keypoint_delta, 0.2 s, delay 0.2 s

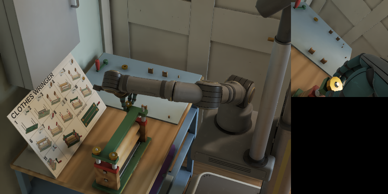R -75 1062 1203, 0 100 1, 49 -1 87, 24, tips 13 19 105, 18 56 106, 4 56 105. Base. Camera 1249, -1 65 76, 100 1 0

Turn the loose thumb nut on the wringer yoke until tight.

R500499500540500489455500509t500495500i500506500m500506500 B500500500
